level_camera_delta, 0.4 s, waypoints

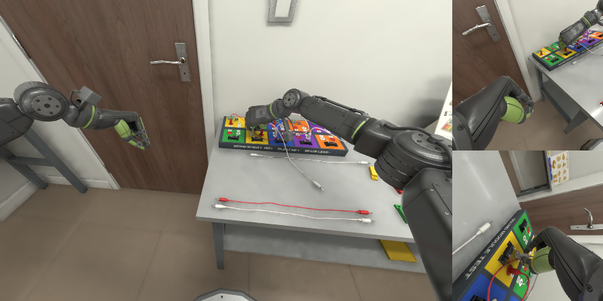R 111 402 578, 3 83 56, -100 0 5, 0, tips 15 37 124, 16 58 125, 7 45 63, -10 43 56, -22 41 51. L -238 323 385, 38 92 -10, -27 1 -96, 0, tips 14 -39 123, 19 -49 125, 6 -44 68, -10 -41 61, -21 -40 55. Base. Head 6 42. Camera 466, 0 67 74, 100 0 0

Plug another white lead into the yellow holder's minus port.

R501504500500515500501t503521491i504478490m500500499r500501500l500500500 L500500500500500500501t500497499i500499500m500500501r500501500l501500501 B500500500
